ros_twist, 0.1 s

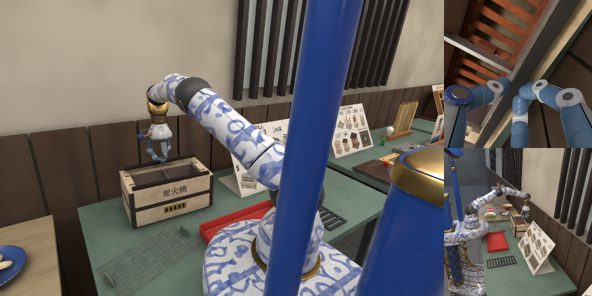R 654 79 177, -6 0 -100, 100 -7 -6, 6, tips 0 -17 146, 7 6 144, -4 6 145. Base. Camera -245 400 625, 77 -51 -38, -54 -84 5

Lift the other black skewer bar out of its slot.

twist: {linear: {x: 0.040, y: -0.004, z: -0.015}, angular: {x: 0.00, y: 0.00, z: 0.00}}
gripper: {position: 0.000}
thumb: {thumb_x: 0.000, thumb_y: 0.000, thumb_z: 0.000}
index: {index_x: 0.000, index_y: 0.000, index_z: 0.000}
middle: {middle_x: 0.000, middle_y: 0.000, middle_z: 0.000}
cmd_vel: {linear: {x: 0.000, y: 0.000}, angular: {z: 0.00}}
